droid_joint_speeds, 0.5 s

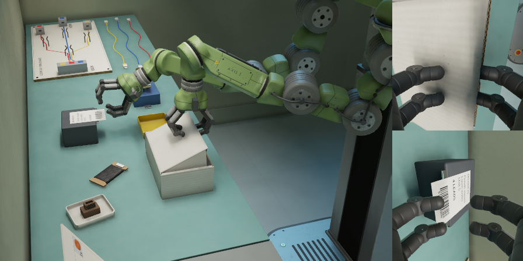R joints 8 11 49 52 21 -63 13, 781 -278 109, 84 -6 -53, 53 -3 85, 29, tips 18 -22 131, 18 22 131, -18 22 131, -18 -22 130. L joints -24 18 77 21 57 -146 80, 564 -9 120, 7 0 -100, -100 2 -7, 33, tips 19 27 131, 18 -23 128, -18 -24 128, -18 26 131. Torso joints 597. Base. Camera 901 1200 891, -24 -82 -52, -96 29 0

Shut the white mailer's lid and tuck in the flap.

[0.00, 0.00, 0.00, 0.00, 0.00, 0.00, 0.00, 0.78, 0.000, 0.000, 0.000, 0.000, 0.000, 0.000, 0.000, 0.000, 0.000, 0.000, 0.000, 0.000, 0.00, 0.01, 0.00, -0.01, 0.00, 0.00, 0.00, 0.71, -0.001, 0.003, 0.001, 0.000, -0.005, 0.001, 0.000, -0.005, 0.002, 0.000, 0.002, 0.000, 0.000, 0.000, 0.000, 0.000]
